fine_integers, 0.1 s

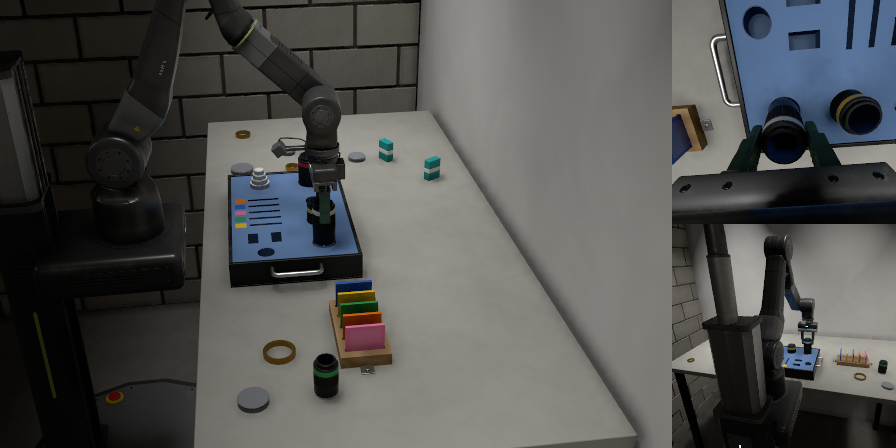R 470 -106 129, 0 0 -100, 2 100 0, 48. Base. Camera 291 -1545 903, 12 87 -49, 99 -15 -1
46994,-10574,12938,-276,-31413,-36,4765,0,0,0

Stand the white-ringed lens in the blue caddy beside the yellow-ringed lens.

47007,-10528,12739,-272,-31432,-34,3863,-13,16,-1
